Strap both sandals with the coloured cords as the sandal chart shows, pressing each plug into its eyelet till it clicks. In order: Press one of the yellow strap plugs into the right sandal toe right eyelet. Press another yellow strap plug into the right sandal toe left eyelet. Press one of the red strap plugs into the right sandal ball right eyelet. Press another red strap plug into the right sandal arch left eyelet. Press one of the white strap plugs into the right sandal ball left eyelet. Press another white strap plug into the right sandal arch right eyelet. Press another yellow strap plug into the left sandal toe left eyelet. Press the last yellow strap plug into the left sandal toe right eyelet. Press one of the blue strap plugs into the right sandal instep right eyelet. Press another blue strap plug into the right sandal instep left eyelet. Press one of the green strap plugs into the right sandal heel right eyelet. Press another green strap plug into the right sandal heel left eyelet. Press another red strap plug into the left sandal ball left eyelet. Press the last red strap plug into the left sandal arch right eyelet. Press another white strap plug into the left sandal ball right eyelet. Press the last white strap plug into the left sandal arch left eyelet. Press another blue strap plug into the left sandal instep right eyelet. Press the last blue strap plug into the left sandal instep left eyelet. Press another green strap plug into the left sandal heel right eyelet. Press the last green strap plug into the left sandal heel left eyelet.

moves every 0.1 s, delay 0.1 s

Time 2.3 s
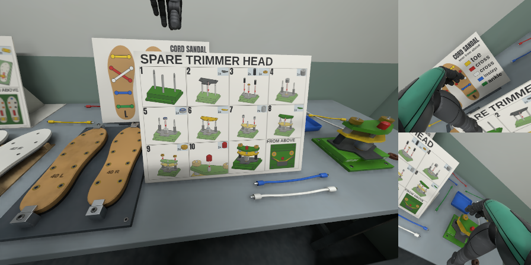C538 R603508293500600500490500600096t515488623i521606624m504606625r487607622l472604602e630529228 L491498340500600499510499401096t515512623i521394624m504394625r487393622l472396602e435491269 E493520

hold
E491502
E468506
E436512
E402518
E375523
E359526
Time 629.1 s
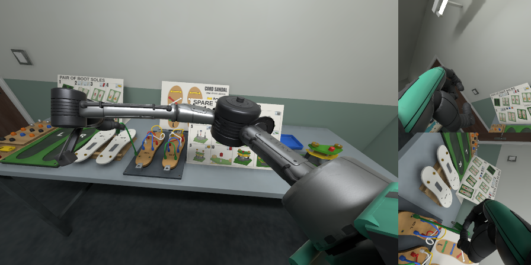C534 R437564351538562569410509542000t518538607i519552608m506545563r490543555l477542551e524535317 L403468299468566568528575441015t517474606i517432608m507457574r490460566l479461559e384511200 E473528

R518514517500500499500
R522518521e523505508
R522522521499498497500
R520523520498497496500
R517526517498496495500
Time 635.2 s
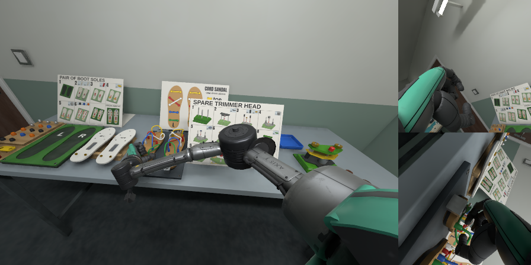C534 R452603363546534582411513544012t517528606i518566608m506543573r490541565l478539559e532553318 L403468299468566568528575441015t517474606i517432608m507457574r490460566l479461559e384511200 E473528

R495484491
R496477495498500501500
R498474500495499503500
R498478504491499507500
R497485506488499510500e513491505
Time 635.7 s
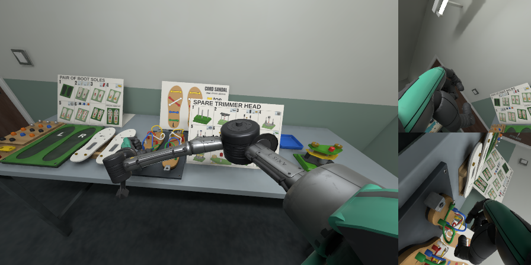C534 R450593360544539581410512542015t517526607i517568608m506543574r490540566l478539559e532550319 L403468299468566568528575441015t517474606i517432608m507457574r490460566l479461559e384511200 E473528

R496491506487499511500
R496493506487499512500
R496494506487499511500
R497495506488499510500
R498497504490498508500
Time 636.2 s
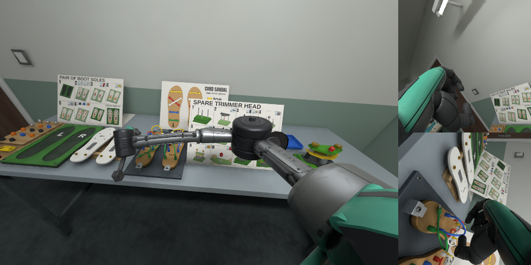C534 R447589363532564570408504539015t517526607i517568608m506543574r490540566l478539559e539548321 L403468299468566568528575441015t517474606i517432608m507457574r490460566l479461559e384511200 E473528

R498498503493499506500
R499498502496499504500
hold
R500500500500500500500
hold
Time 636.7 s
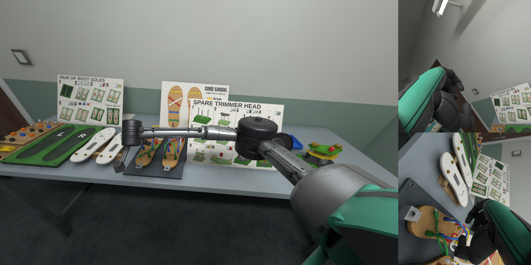C534 R447589364526572564407500537015t517526607i517568608m506543574r490540566l478539559e542548321 L403468299468566568528575441015t517474606i517432608m507457574r490460566l479461559e384511200 E473528

hold
R500501500497502503500
R501503501493504505500
R501504502489506508500
R501505503487508509500
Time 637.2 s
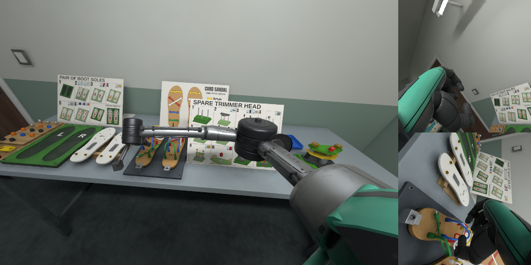C534 R447590364525577559409498541015t517526607i517568608m506543574r490540566l478539559e542549321 L403468299468566568528575441015t517474606i517432608m507457574r490460566l479461559e384511200 E473528

R501506503486509510500
R501506503486508510500e504504500
R501507503486508510500e505504500
R501506503486508511500e505505500
R501507503486508511500
